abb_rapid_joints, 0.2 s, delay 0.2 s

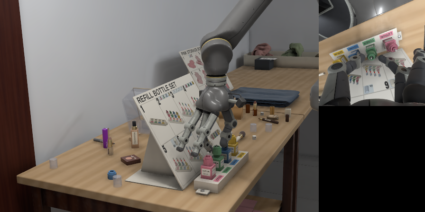R joints -66 33 -18 108 2 48 -39, 384 413 112, 0 0 -100, 41 91 0, 38, tips 0 -31 176, 30 116 164, 0 29 178, -30 116 164. Torso joints 748. Base. Camera -64 1630 543, 45 -86 -24, -89 -46 -3
MoveAbsJ [-66.5,33.1,-18.1,107.6,2.4,48.3,-38.9], vmax, fine, tool0;
g_MoveTo 37.5;
Set_thumb [0.0,-31.4,175.7];
Set_index [30.3,115.9,164.2];
Set_middle [0.0,29.4,177.9];
Set_ring [-30.3,115.9,163.8];
Set_torso [748.1];
Set_base [0.0,0.0,0.0];

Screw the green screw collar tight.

MoveAbsJ [-57.6,31.2,-7.3,107.6,-6.7,48.2,-77.1], vmax, fine, tool0;
g_MoveTo 38.1;
Set_thumb [0.0,-32.1,175.6];
Set_index [30.3,124.8,156.9];
Set_middle [0.0,29.9,177.9];
Set_ring [-30.3,124.6,156.8];
